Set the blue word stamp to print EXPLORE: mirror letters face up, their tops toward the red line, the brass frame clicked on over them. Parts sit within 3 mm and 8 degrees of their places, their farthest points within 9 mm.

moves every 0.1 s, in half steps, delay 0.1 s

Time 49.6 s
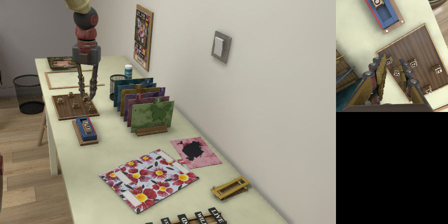C527 R436627522501600499401501511024e398477468

R492530540502520500500
R496528518
R498518504504504500500
R500508496
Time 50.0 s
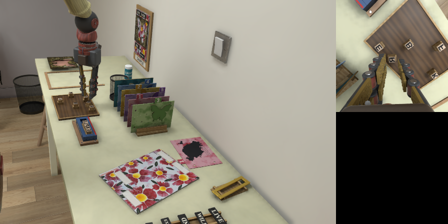C527 R434633531501600499403501523024e399483473

hold
hold
hold
R500508500500498502500
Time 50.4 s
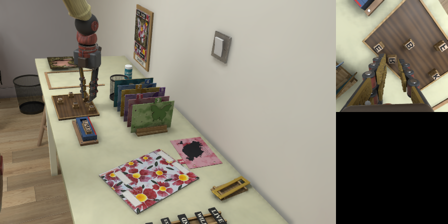C527 R435634530501600500403501523024e399483473

R500520502
R500528500
R500524500
R498512496
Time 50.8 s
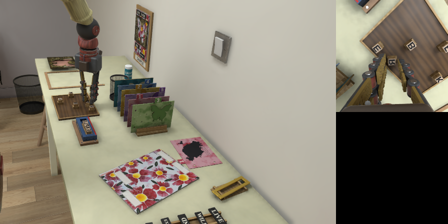C527 R435640531499600500403500523024e401487476

R498500498
hold
hold
R500496498500500500487
